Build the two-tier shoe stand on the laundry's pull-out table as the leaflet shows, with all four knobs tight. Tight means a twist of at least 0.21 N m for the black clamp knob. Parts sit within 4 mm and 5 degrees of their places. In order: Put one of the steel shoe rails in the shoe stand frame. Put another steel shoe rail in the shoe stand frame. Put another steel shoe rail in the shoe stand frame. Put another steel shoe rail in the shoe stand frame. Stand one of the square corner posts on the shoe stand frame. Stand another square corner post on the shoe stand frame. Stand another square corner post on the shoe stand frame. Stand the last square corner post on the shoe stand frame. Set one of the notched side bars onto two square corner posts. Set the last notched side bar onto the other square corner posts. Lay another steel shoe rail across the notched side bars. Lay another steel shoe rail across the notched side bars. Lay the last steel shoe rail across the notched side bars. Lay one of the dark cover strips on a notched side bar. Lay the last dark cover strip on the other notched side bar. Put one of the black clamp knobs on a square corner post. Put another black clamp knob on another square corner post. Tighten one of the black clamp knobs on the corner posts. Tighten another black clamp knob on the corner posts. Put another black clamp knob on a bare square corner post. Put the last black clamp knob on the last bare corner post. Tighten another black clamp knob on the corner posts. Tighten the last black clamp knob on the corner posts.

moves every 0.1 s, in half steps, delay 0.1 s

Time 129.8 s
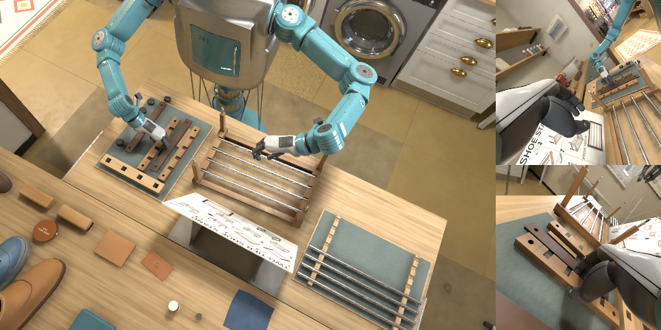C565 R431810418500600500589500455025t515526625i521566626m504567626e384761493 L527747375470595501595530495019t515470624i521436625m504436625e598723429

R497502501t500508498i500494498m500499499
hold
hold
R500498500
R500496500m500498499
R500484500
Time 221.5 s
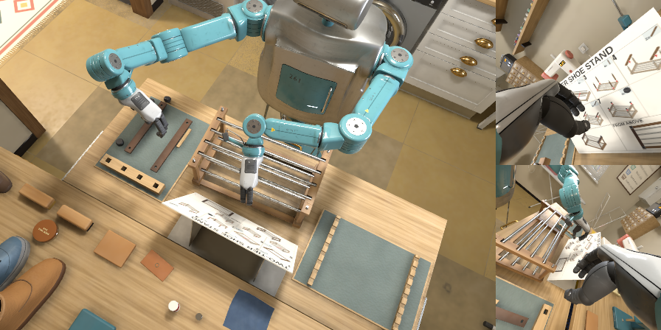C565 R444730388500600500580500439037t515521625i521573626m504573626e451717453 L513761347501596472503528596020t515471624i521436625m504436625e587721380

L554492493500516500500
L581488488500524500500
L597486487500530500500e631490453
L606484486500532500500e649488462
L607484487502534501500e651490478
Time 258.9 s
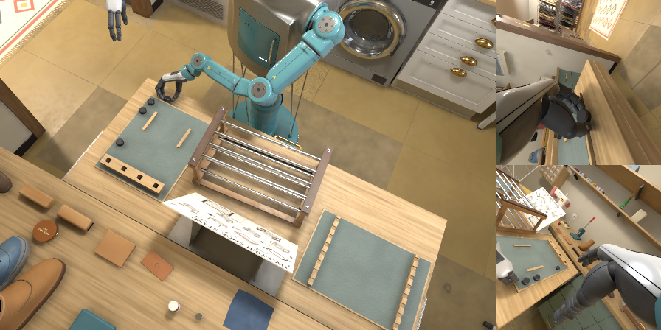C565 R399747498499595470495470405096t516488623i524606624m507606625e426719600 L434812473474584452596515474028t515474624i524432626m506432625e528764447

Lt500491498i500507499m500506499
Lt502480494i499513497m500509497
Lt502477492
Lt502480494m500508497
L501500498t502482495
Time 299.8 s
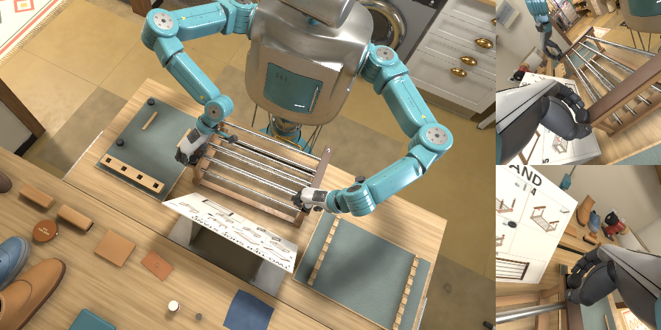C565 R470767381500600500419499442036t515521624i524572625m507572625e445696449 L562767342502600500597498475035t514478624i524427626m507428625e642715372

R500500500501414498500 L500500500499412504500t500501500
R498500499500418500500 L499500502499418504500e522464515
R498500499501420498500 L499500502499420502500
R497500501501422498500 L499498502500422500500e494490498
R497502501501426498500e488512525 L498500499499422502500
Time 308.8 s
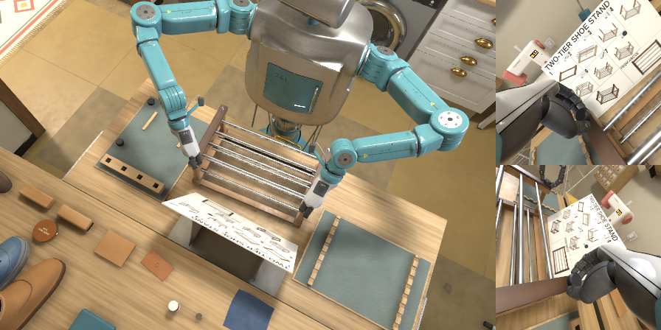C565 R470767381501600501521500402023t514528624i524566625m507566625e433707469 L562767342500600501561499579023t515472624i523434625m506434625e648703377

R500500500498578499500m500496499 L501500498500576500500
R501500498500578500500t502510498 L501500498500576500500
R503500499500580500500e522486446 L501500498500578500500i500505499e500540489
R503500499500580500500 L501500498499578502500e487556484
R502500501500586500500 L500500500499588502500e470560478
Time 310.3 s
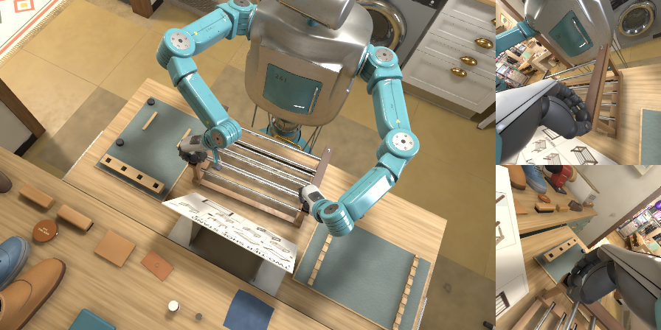C565 R470768380499600499402499520026t514527624i524567625m506568625e457698435 L562767342500600500540501409026t516474624i524433625m506433625e618718367

R497500501501390498500t500497500i500503500m500503500 L500500500498464499500t499502500i500497500m500497500
R496500499501388498500t500494500i500506500m500505500e436490579 L500500500500458500500t500506500i500494500m500494500
R498500499500386500500 L500500500500454500500t500506500
R500500500500386500500t501495500 L500500500500454500500t500504500
R499500502501386498500e445518588 L500500500500456500500e546492509
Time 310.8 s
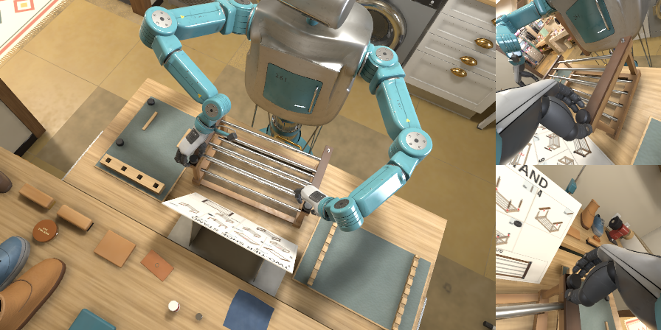C565 R470768381500600499423500436036t514522624i524573625m506573625e444696450 L562767342500600500566500425037t515479624i524427625m506427625e627718368

R496500499499394497500t500498501 L500500500500458500500
R496500499499408497500t500499501 L500500500499464502500
R498500499501418498500e485508535 L500500500499468502500
R498502499500422500500 L501500498500470500500
R495500496498426499500t499500500m501501500 L501500498500472500500
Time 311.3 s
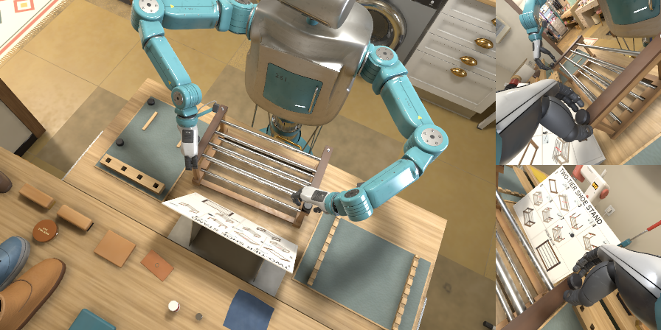C565 R470767381500600501510501401040t516519625i523574625m506574625e435700467 L562767342500600500590499456040t515481624i524426625m506426625e639716371

R495500496499430497500e487554501 L500500500500472500500
R497500497501426498500e490574488 L499500502500470500500e516498504
R498502499501416498500e500580472 L500500500500466500500e524488509
R501500498498406499500 L500500500499464502500
R501502498498396499500 L503500499499460502500
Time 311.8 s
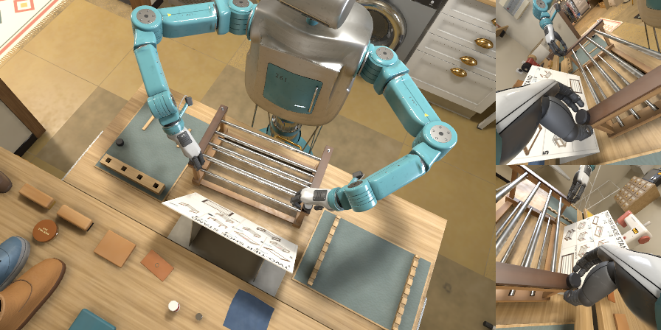C565 R469767381501600501566500425041t515519625i523574625m507575625e433713465 L562767342501600500598499480040t515481624i524426625m506426625e643715373

R501500496500390500500 L500500500500460500500
R501500498500388500500 L500500500500464500500
R501500498499398502500t500504500i500498500m500497500 L500500500500472500500t500496500i500503500m500502500
R503500499501436503500t500506500i500496500m500495500 L500500500500484500500t500494500i500505500m500505500
R501502498501474503500t500506500 L500502500
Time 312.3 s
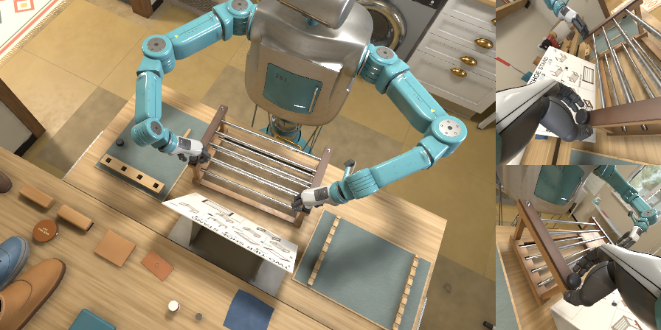C565 R470768380502600500599498516037t515521625i523573625m507573625e446720441 L562767342501600500599499514036t515479624i524428625m506427625e649712376

Rt500505500i500496500m500495500 Lt500496500i500505500m501505500
Rt500505500i500496500m500495500 Lt500496500i500505500m501505500
Rt500505500m500495500 Lt500496500i500505500m500505500
Rt500500499i500496500m500495500 L500500500t500499500i500505500m500505500
Ri500496500m500495500 Li500501500m500501500
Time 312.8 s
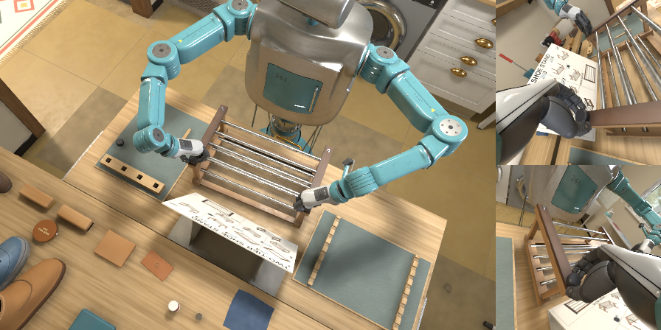C565 R470768380501600501598499521025t515527625i524568625m507566625e447720440 L562767342501600500599499514025t515474625i524434625m507434625e649712376

Rt500499500i500496500m499500500 Lt501487497i499505499m500505498
Ri500495500 Lt502475492i498510496m499510495
Ri500495500 Lt503468487i498515494m499515493
Rt500502500i500499500m500499500
Rt501514497i499494498m500493498 Li498515495m499516494
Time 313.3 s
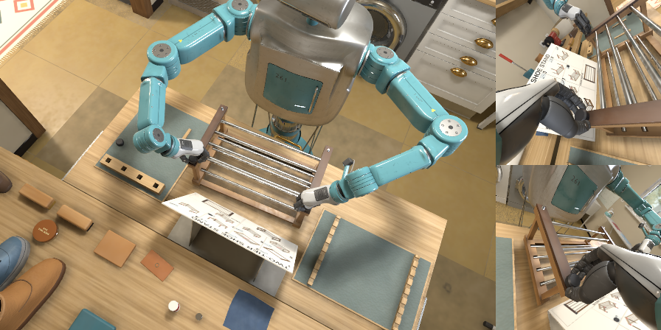C565 R470767380501600501598499521025t515525625i524565626m506565625e447720440 L562768342501600500599499514020t516471624i524437625m506435625e649712376

Rt502526492i498489496m500488495 Lt503470488i497515495m499516493
Rt504533487i497483494m499486493
Rt504531487
R499502502499504502500t504531488i498482494m500486494e495492509 L500498500500504500500
R499502502499514502500i498482494 L500498500500512500500
R497502501499524502500 L500500500500522500500
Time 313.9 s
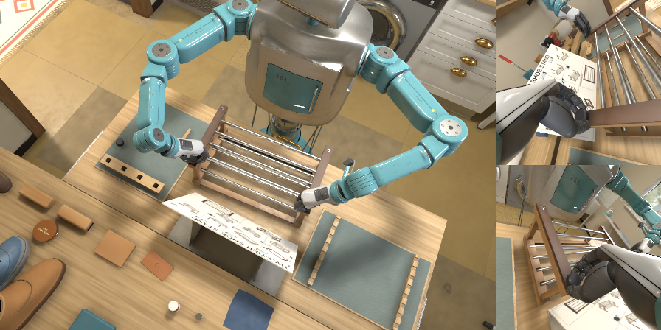C565 R470768380501600501599499517019t514529624i525564625m507561625e446719442 L562768342500600500599500511020t516471624i524437625m506435625e649712376

R497502501500532500500 L500500500500532500500
R497502501500536500500 L500500500500538500500
R497502501499540502500t508531487m498485493 L500500500500538500500e478508490
R496502499499540502500 L499500502500538500500t498470488m500514494
R496502499499540502500 L500500500501540498500
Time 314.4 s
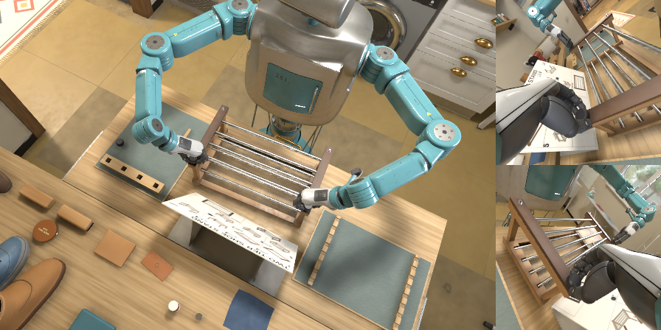C565 R470768380501600501599499489018t510529624i525562625m506562625e442719448 L562768342500600500598500483019t519471624i524436625m506437625e645715374

R496504499500540500500t511531488e479492539 L500500500501540498500
R496504500499540502500 L500500500500540500500
R496504500499542502500t512531487 L502502501500540500500
R496504500499542502500 L500502500500540500500t496470488
R496504500500538500500t514532487 L500502500501536498500e465498491
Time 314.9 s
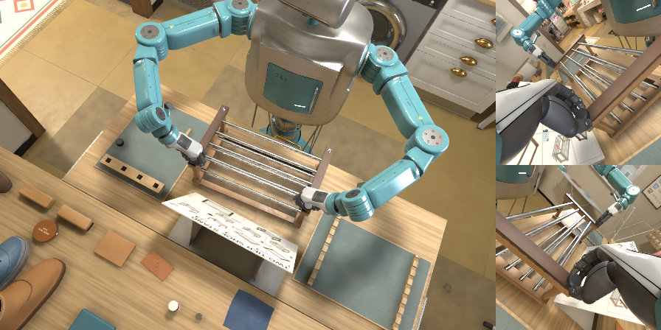C565 R470768380501600500588499453018t509529624i525562625m506562625e436718458 L562768342500600500585500447019t519471624i524436625m506437625e635717370

R496504500500530500500 L500502500501528498500
R496504500500522500500 L500502500500520500500
Lt494470487m500513494
Rt516532487m500484493
Lt492470487
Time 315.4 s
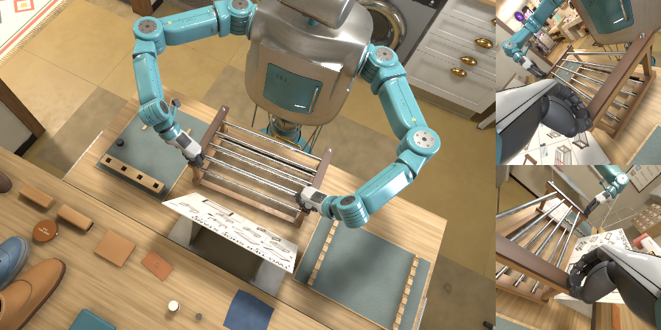C565 R469768380502600500581498441018t510530624i526562625m506563625e434718462 L562768341500600500576500435019t521471624i523436625m506437625e631717369

hold
Rt513524492i496487496m499488495 Lt494477492i499512496m500509496
R497500501t505508499i498496499m500496499 L501498503t497492498i500504499m500503499
R497498501t500499500i500501500m500501500 L501496503t500501500i500499500m500499500
R498498499501502503500t500499500i500501500 Lt500501500i500499500m500499500
Rt501499500i500501500m500501500 Lt500501500i500498500m500498500
R500500500t501498500i500502500m500502500 L500498500t499502500i500498500m500498500
R502500501t502495500i500505500m500505500 Lt498505500i500495500m500495500
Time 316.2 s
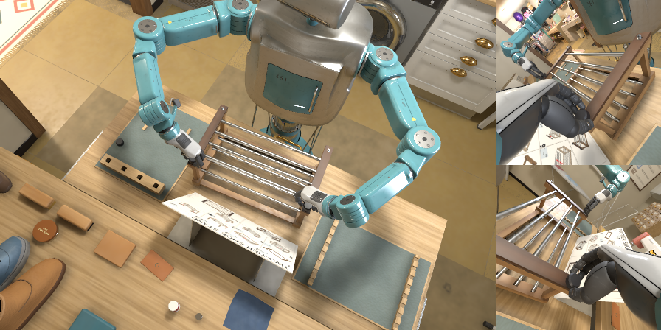C565 R469767380501600500580500440023t509527624i526565626m506565625e434717462 L562767342500600500576500435025t521473624i524433625m505434625e631717369

R504500501t504490500i500510499m500511500 Lt496509500i500493500m501491500
R504500501500494500500t504493500i498508499m500510500 L498500499500494500500t496506500m501493500
R502500501500462500500t504497500i498504500m500504500 L500500500499460497500t496503500
R500500500500424500500e530506438 L500500500499424497500e571486520
R501500498500404500500 L502500501500406500500
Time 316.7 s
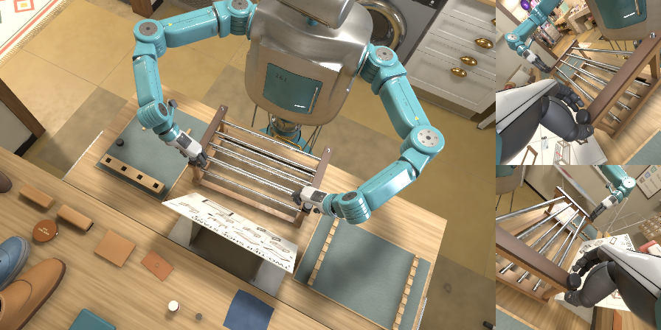C565 R469768381501600500590500456041t514519624i524574625m506575625e435718460 L562767342501600500587498450040t516481624i524426625m506426625e634717370

R501498498500408500500t501504500i500498500m500498500 L502500501501408503500t499496500i500503500m500503500
R502502501500442500500t501505500i500495500m500495500 L499500502500440504500t499494500i500505500m500505500
R500504500502478501500i500495500 L497500501i500505500m500505500
R498502499502496501500t500504500i500495500m500495500 L497502501500496500500t500495500i500505500m500505500
Ri500495500m500495500 L500502500t500496500i500505500m500505500
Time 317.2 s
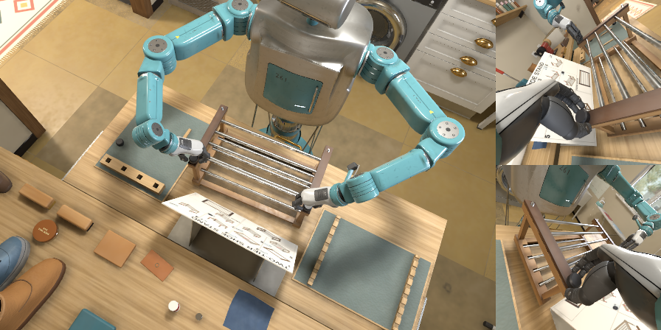C565 R470768380501600501600499507031t515523624i524570625m506570625e444719445 L562767342500600500600500500030t515475624i524431625m506430625e647713375

Rt500503500i500501500m500495500 Lt500496500i500505500m500505500
Rt500503500i500501500m500495500 Lt500501500i500503500m500505500
Rt500498500m500495500 Lt501489497i499505498m500505498
Rt500504499i499496499m500498499 Lt502476492i498510496m499509495
Rt501512497i499492498m500495497 Lt504467487i498515495m499514493
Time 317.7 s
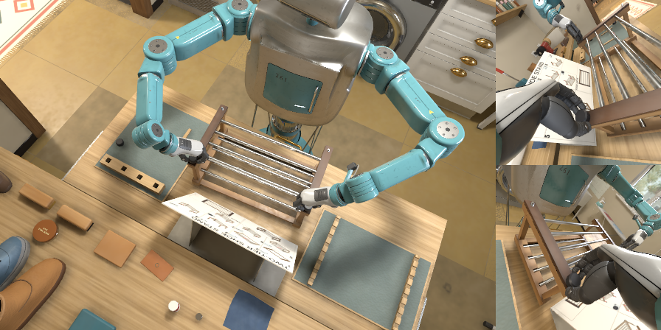C565 R470768380501600501600499507026t515525624i524569625m506564626e444719444 L562768342501600500600499500022t515472624i524435625m506435625e647713375

Rt501515496i499492498m500495497
Rt501516496i499491498m500493498 Lt504470488
Rt501519494i499489497m500493497 Li497516495
Rt501522493i499487496m500491496
Rt502524492i498485496m499490496
Rt502527490i498484495m499489495
Rt501514496i499492498m500494498
R499498502t500499500i501500500m501500500
Rt500498500i501501500m501502500
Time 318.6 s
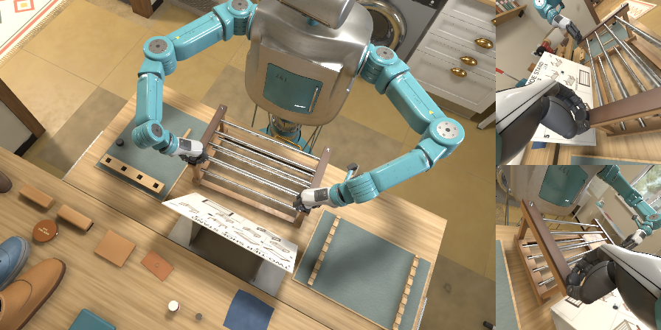C565 R470768380501600501600499507022t516528624i523568625m506562624e444719444 L562768342500600500600500500020t515471624i524435625m506435625e647713375

R501498503t500498500i500502500m500503500
Rt500498500i500503500m500503500
Rt500498500i500504500m500503500
Rt500494500i500506500m500510500
R499500502t500494500i500504500m500509501
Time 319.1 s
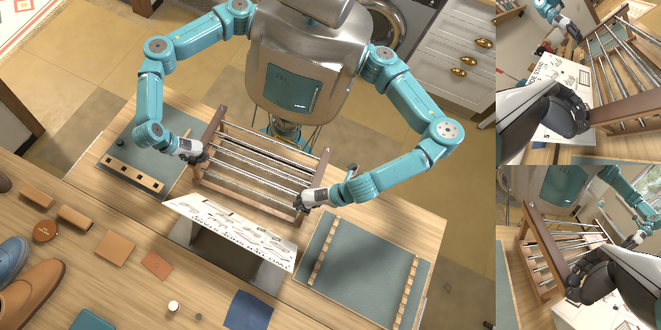C565 R470768380501600501600499507029t516524624i524571625m506566624e444719444 L562768342500600500600500500020t515471624i524435625m506435625e647713375

Rt499504501i500495500m500497501
R499502502t499505501i500495500m500496501
Rt500506500i500495500m500495500
Rt500506500i500495500m500494500
Rt500506500i500495500
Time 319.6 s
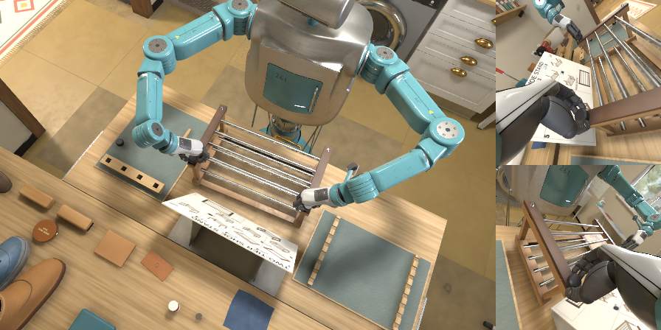C565 R470768381501600501600499507028t515525625i524569626m506568626e444719445 L562768342500600500600500500020t515471624i524435625m506435625e647713375

Rt500500499i500499500m500494500
Rt501508498i499495499m500497499
Rt502521494i499490497m500492496
Rt503532488i498484495m499487493
Rt503533487i498483494m499486493
Rt503533487i498481494m499485493
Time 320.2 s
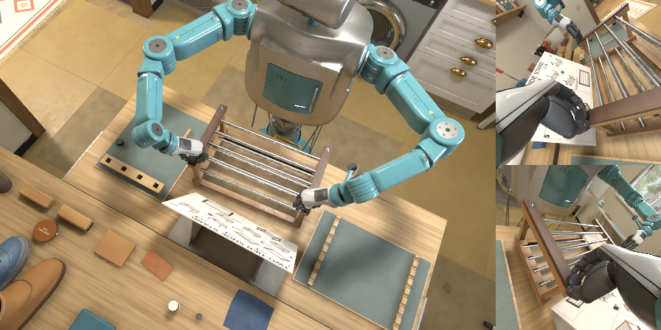C565 R470768381501600501600499507022t516529624i524568626m506563625e444720445 L562768342500600500600500500020t515471624i524435625m506435625e647713375

Lt503473490i498515495m500512495
Lt502480493i498512496m500509496
Rm500486494
hold
R501500503499500502500 L500498500500502500500m500509497
R500500504499506502500 L500498500500508500500
R499500504500512500500 L499498502500514500500e493496497
R499500504502522501500 L499498502498522499500
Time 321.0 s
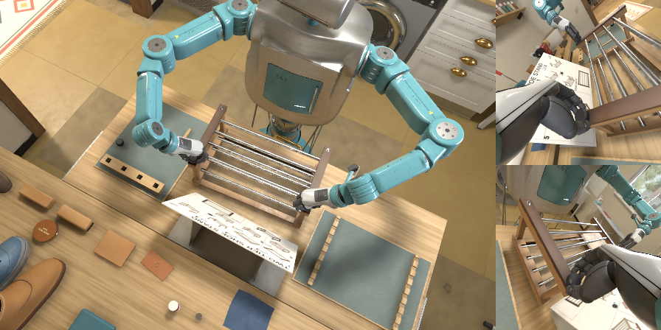C565 R470768380501600500600499501022t515529624i525568626m507563625e443720446 L562768342500600501600500495021t515471624i524435625m506435625e647714374

R499500504502528501500 L500498500498530499500
R499502504499530502500e480492531 L502500501500532500500t500478493m500510496
R497502503499532502500 L502500501501532498500t500475491i498514495m500511496
R496500505500534500500 L499500502501534498500t499472489i498516494m500512495
R497500503500534500500 L499500502501534498500t498471488i497517494
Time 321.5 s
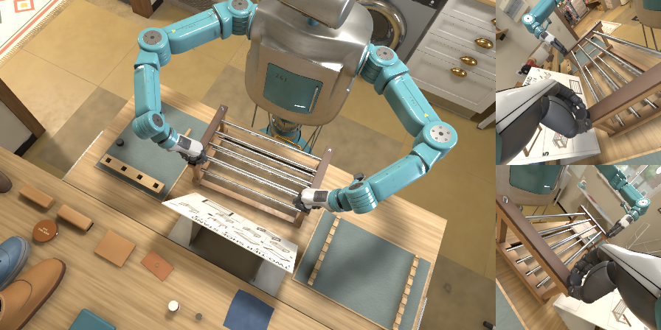C565 R469768381501600501597499474020t510530624i525565625m507564626e438719454 L562768341500600500595500468019t520470624i524435625m505436625e641716372

R497500503500532500500t510531488i497486495m498483492 L501500503500534500500t496471489
R497500503501532503500 L501500503500534500500t494471489
R497500503499534502500 L502500501501534498500
R497502503499534502500t515530488 L500500500501532498500
R495502502500528500500 L500500500498526499500t491473489m501512495e471496491
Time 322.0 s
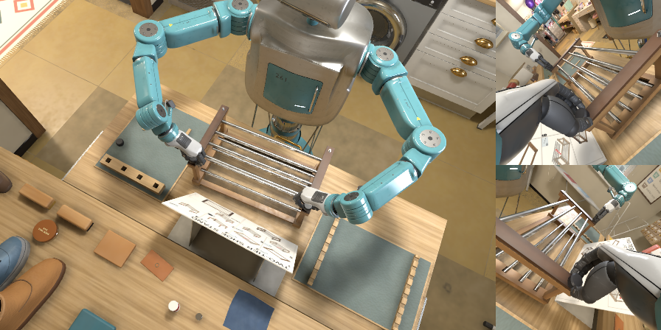C565 R469768381501600500586499449018t506531623i524563625m507566625e435718461 L562768342500600500582500442018t523469624i522435625m505437625e634718370

R495502502502522501500t518530488 L500500500498520499500
R495502502501516503500 L501500503501514498500t489473488
Rt521530487
Lt488473488i499517494
hold
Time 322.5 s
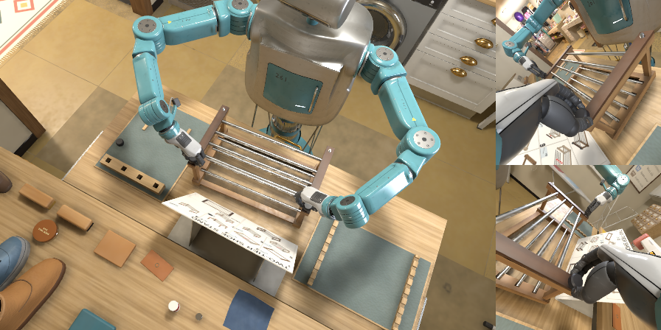C565 R469768381502600500581498441018t505532623i525562625m508566626e434718463 L562768342500600500576500435018t522469624i522435625m506437625e631717369

Rt523530487 Lt486473488
Rt513516496i498494498m498490497 Lt495486496i500509498m500506498
R496500500t499500500i500499500m500499500 L502498501t501500500i499500500m500501500
Rt500499500i500501500m500501500 Lt500501500i499499500m500499500
R496500500t501498500i500501500m500502500 Lt499501500i499498500m500498500
Rt502498500i500502500m500502500 Lt498501500i500498500m500498500
Rt501498500i500502500m500502500 Lt499502500i500497500m500498500
Rt504491501i500509500m499508500 Lt496510500i501492500m500491500
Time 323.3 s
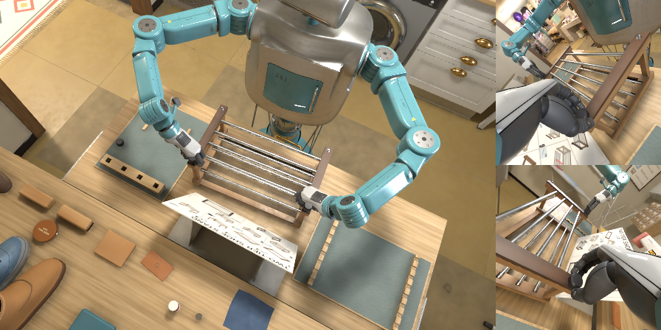C565 R469768382501600500580499440024t505529623i525565625m508569626e434717463 L562768342500600500576500435023t523472624i522433625m505434625e631717369

Rt506490501i500512500m499510499 Lt494511500m501489500
Rt507492501i499510500m499506499 Lt494507500i501495500m501493500
Rt505496500i499502500m499500499 Lm501498500
Rt504499500m499497500 Lt498499500i501501500m500502500
L500498500
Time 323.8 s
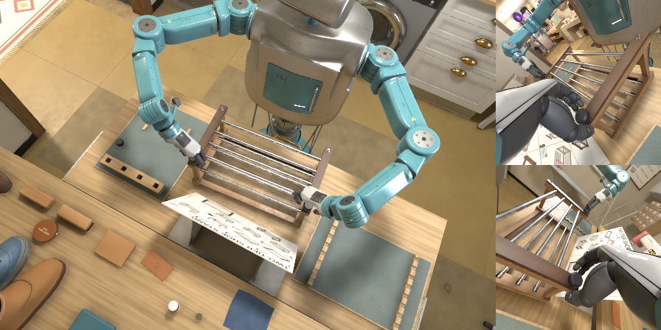C565 R469768381501600500580499440043t513519624i524577625m507577625e434717463 L562767342500600500575500434042t517482624i523425625m507424625e631717369

L500498500500490500500t499499500
L498498499498456499500
L500500500498420499500e575486522
L501498503499404502500
L499498504501410503500t500497500i500504500m500503500
